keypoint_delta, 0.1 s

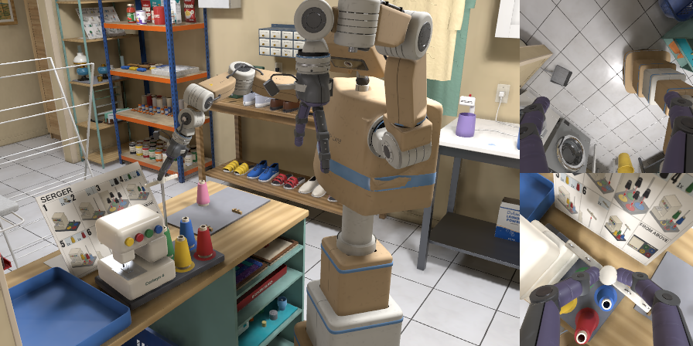R -343 602 1508, -50 86 6, 11 -1 99, 14, tips 0 -14 145, 0 17 145. L 90 292 840, 0 100 0, -23 0 97, 126, tips 0 75 146, 0 -74 147. Base. Camera 906, -1 37 93, 100 2 0

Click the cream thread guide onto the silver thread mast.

R500502500502501514499501485t500528483i500459474 L500500500499500500499500500 B500500500
